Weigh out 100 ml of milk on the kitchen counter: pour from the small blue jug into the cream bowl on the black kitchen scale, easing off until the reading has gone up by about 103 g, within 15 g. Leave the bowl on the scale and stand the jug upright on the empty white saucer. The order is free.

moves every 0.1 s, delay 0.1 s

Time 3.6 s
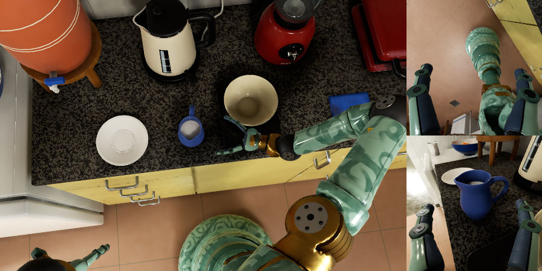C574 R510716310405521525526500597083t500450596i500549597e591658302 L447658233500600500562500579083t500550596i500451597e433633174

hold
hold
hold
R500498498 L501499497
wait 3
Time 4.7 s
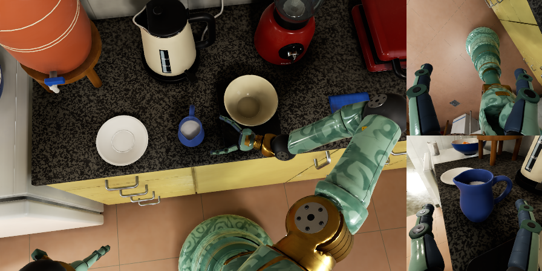C574 R506719311405521525525500597083t500450596i500549597e587662304 L447657232500600500562500579083t500550596i500451597e433633174

R464516508e466520515
R465512508e468516512
R472509506e475512508
R480505504e483510504
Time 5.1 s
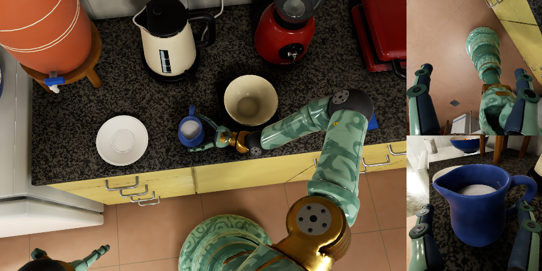C574 R491726315405521524524500597083t500450596i500549597e574670311 L447658232500600500562500579083t500550596i500451597e433633174

R490502501e490505502
R497499500e496501501
hold
hold
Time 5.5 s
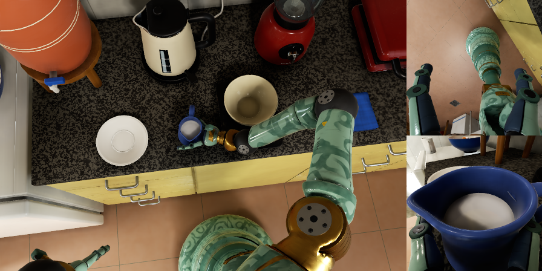C574 R485727316405521524524500597083t500450596i500549597e569673312 L447657232500600500562500579083t500550596i500451597e433633174

Rt500504500i500495500
Rt500505500
Rt500505500i500495500
Rt500504500i500496500
Rt500504500i500496500
Ri500496500
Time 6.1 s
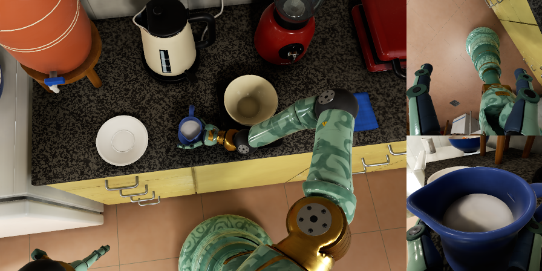C574 R485727316405521524524500597075t500457597i500543597e569673312 L447657232500600500562500579083t500550596i500451597e433633174

Rt500503500i500496500
Ri500496500
Rt500503500i500496500
Rt500500499i500496500
Rt500497500i500496500
Ri500496500
Rt500498500i500496500
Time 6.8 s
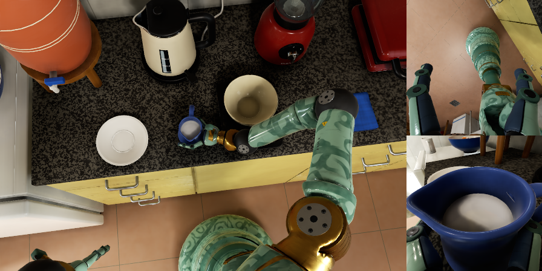C574 R485727317405521524524500597064t500459597i500534597e569673312 L447657232500600500562500579083t500550596i500451597e433633174

Rt500507500i500493500
Rt500521500i500474496
Rt500535494i500457483
Rt500537487i500452471
Ri500453470
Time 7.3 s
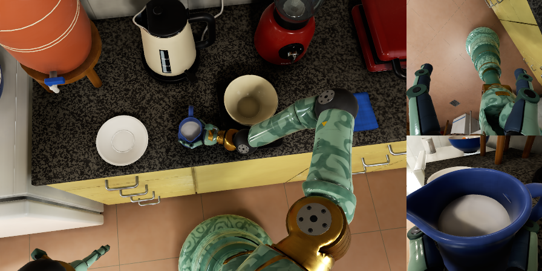C574 R485727317405521524524500597044t500472596i500527597e569673312 L447658232500600500562500579083t500550596i500451597e433633174

Rt500533486i500453467
Ri500454469
hold
hold
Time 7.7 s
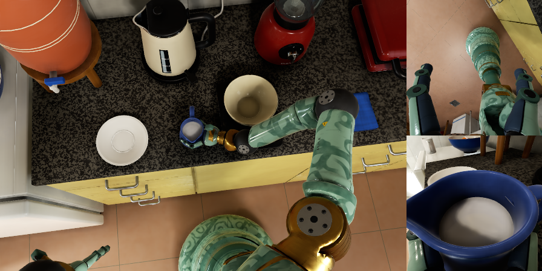C574 R485727316405521524524500597041t500474595i500526595e569673312 L447657232500600500562500579083t500550596i500451597e433633174

hold
R500491500
R501480501
R505468503501500501500
R511460507501501502500
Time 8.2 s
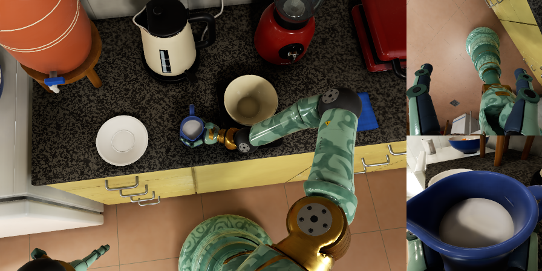C574 R485724317405521524525500597041t500474595i500526595e571671311 L447658233500600500562500579083t500550596i500451597e433633174

R517458513501502502500
R523460519501503501500
R528465524500504501500
R532472527500505500500
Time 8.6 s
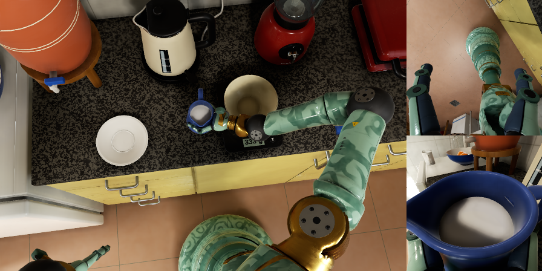C574 R492707323405518527527500596041t500474595i500526595e584662307 L447657232500600500562500579083t500550596i500451597e433633174

R534478530500506500500
R536483531501506500500
R537488532502506500500
R537492532504507499500
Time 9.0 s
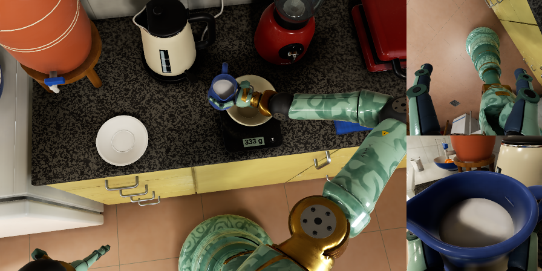C574 R507697336408518535535499594041t500474595i500526595e595655299 L447657232500600500562500579083t500550596i500451597e433633174

R537497532507507498500e507497493
R537501530511507497500
R532505526514506497500
R526509520515505496500
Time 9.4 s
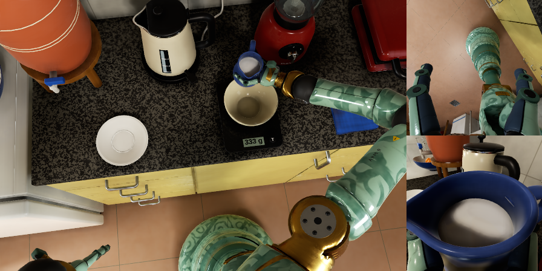C574 R523696351413516546545489589041t500474595i500526595e598653295 L447657233500600500562500579083t500550596i500451597e433633174

R517511513515504495500
R510510507515502495500
R505508502512501496500
R502506499509501496500
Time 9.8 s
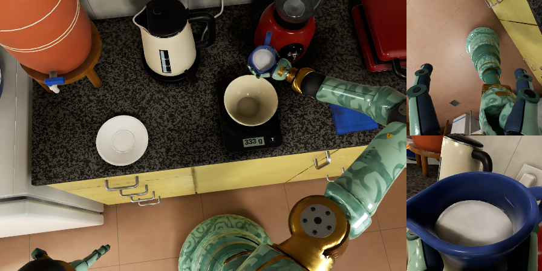C574 R531701358416511553548469582040t500474595i500525595e596655297 L447657233500600500562500579083t500550596i500451597e433633174

R501503498
hold
hold
hold
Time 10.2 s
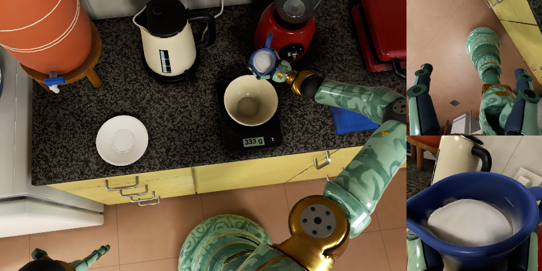C574 R532703359417508555547459578040t500474595i500525595e595656298 L447657232500600500562500579083t500550596i500451597e433633174

hold
hold
hold
hold
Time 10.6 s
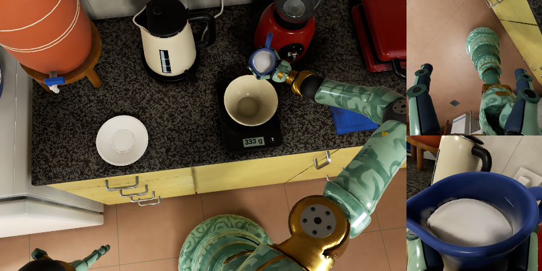C574 R532703359417508555547459578040t500474595i500525595e595656298 L447657232500600500562500579083t500550596i500451597e433633174

hold
hold
hold
R500501500508500497500
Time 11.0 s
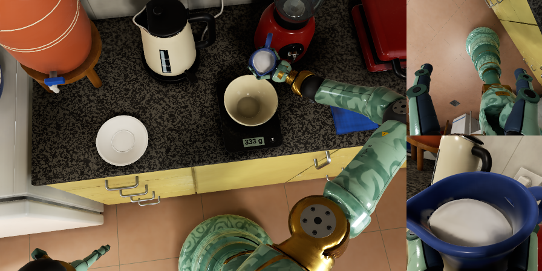C574 R532703359417508555547459578040t500474595i500525595e595656298 L447657232500600500562500579083t500550596i500451597e433633174

R501504500516500495500
R501505500518500494500
R500504499517500494500
R500503499515500494500
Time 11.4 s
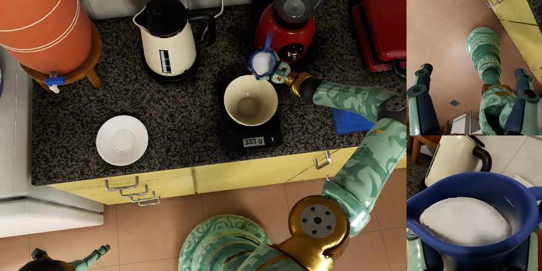C574 R532705359417504556545446571040t500474595i500525595e593657300 L447657233500600500562500579083t500550596i500451597e433633174

R500502498514500495500
R501501498512500496500
R500500498509500497500
R500499498507500497500
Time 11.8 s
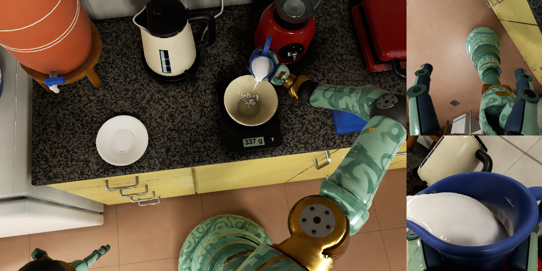C574 R532707359417497556540427555040t500474595i500525595e591659302 L447657232500600500562500579083t500550596i500451597e433633174

R500499498506500498500
R500499498504500499500
hold
R500498499500500499500
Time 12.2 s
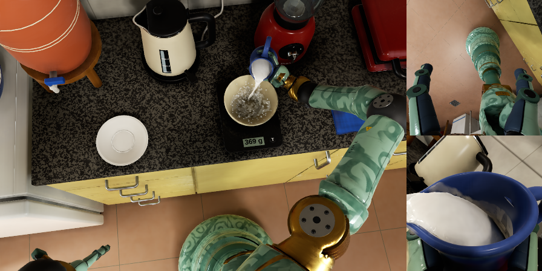C574 R532707359417494555538421549040t500474595i500525595e590660303 L447657232500600500562500579083t500550596i500451597e433633174

hold
hold
hold
R500498498502500500500
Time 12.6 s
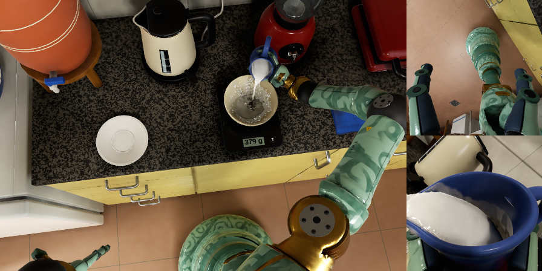C574 R532707359417495555538421549040t500474595i500525595e590660303 L447657232500600500562500579083t500550596i500451597e433633174

R500498498503500499500
R500499498503500498500
R500498498504500498500
R500498498504500499500
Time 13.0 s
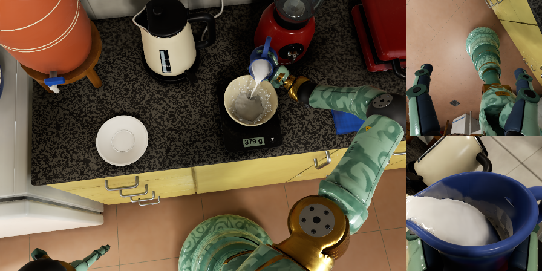C574 R532707359417494555537419546040t500474595i500525595e590660303 L447657233500600500562500579083t500550596i500451597e433633174

R500498498503500499500
R500498498503500499500
R500498498504500498500
R500498498504500498500
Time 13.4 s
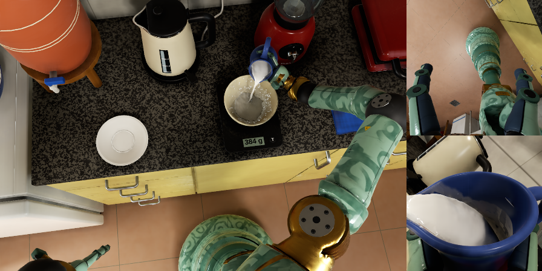C574 R532707359417492555536417542040t500474595i500525595e589660303 L447657233500600500562500579083t500550596i500451597e433633174

R500497498503500499500
R500497498503500499500
R501498498504500499500
R500498498504500498500
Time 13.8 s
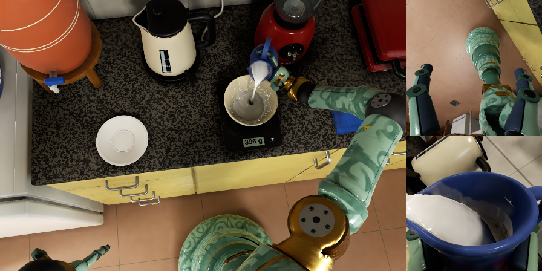C574 R532707358417491554534414538040t500474595i500525595e589660303 L447657232500600500562500579083t500550596i500451597e433633174

R500498498503500498500
R500497498502500499500
hold
hold
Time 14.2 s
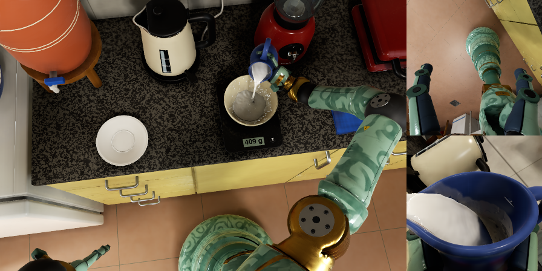C574 R532706358416490554533412535040t500474595i500525595e589660303 L447657232500600500562500579083t500550596i500451597e433633174

hold
R500499499501500500500
R500498498503500499500
hold
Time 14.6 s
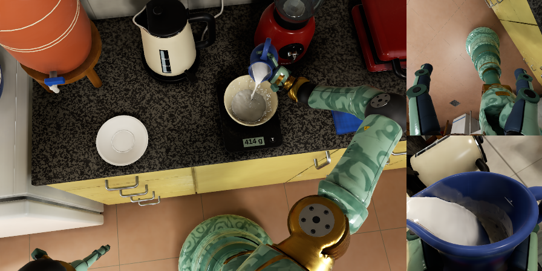C574 R532706358416489554533412534040t500474595i500525595e589660303 L447657232500600500562500579083t500550596i500451597e433633174

R500498498503500499500
R500498498503500499500
hold
R501499500495500501500
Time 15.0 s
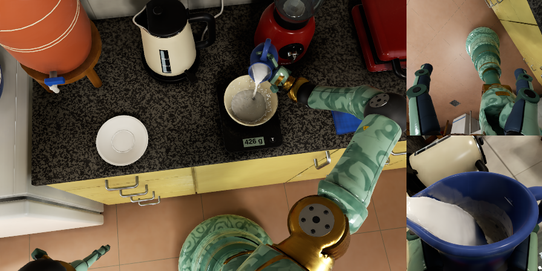C574 R532706358416488553532410530040t500474595i500525595e589660304 L447657232500600500562500579083t500550596i500451597e433633174

R501501501487500504500
R501501501484500505500
R501499500484500505500
R501496499483500506500
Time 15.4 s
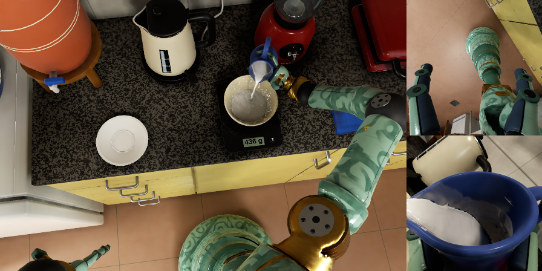C574 R532707359417493555536418544040t500474595i500525595e589660303 L447657232500600500562500579083t500550596i500451597e433633174

R500495499483500506500
R500494499484500505500
R500493499484500505500
R500493498483500505500
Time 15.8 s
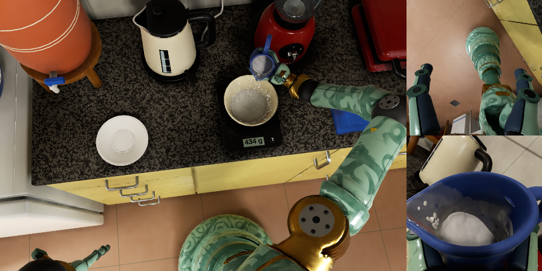C574 R532706359417499556542433561040t500474595i500525595e592658301 L447657232500600500562500579083t500550596i500451597e433633174

R500492497483500505500e507497494
R499490497484500505500e508498493 Le501497499
R496487496484499505500
R489485494484497505500
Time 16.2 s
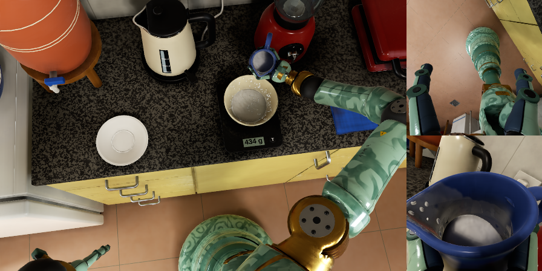C574 R532704359417507555546454576040t500474595i500525595e595656298 L447658232500600500562500579083t500550596i500451597e433632173

R481485490484495505500
R470485485485492504500
R461486481486490503500
R456489479489489502500
